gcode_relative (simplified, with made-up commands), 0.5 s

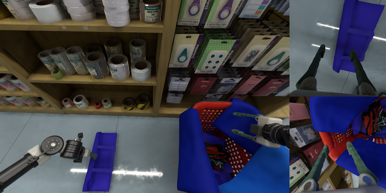R 565 -426 455, 57 2 -82, -82 8 -57, 65. L 443 381 138, 3 13 -99, 5 -99 -13, 90. Camera 326 3 978, 59 2 -81, 4 -100 0

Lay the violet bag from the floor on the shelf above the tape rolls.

T1 G91 G1 X9.4 Y1.0 Z36.7 A0.1 B-2.6 C0.0 S64.8
T2 G91 G1 X0.1 Y0.4 Z-3.8
